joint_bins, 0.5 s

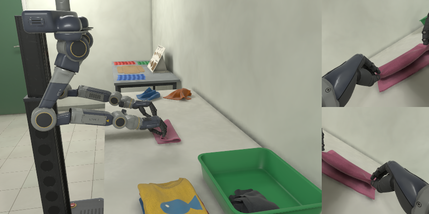R joints -29 -26 17 100 8 -6 8, 440 -152 847, 52 20 -83, 84 5 54, 0, tips 17 43 123, 24 57 126, 4 53 126, -12 47 121, -28 50 109. L joints 12 -23 -25 99 -15 -6 14, 438 61 850, 53 -21 -82, -83 7 -55, 0, tips 15 -38 125, 23 -52 126, 3 -48 126, -12 -47 121, -28 -49 109. Torso joints 650. Base. Camera 222 -1361 1377, 17 94 -31, 98 -18 -1

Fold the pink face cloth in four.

151 131 110 123 117 123 126 0 128 128 128 128 128 128 128 128 128 128 128 128 128 128 128 152 118 112 124 114 127 124 0 128 128 128 128 128 128 128 128 128 128 128 128 128 128 128 128 128 128 128
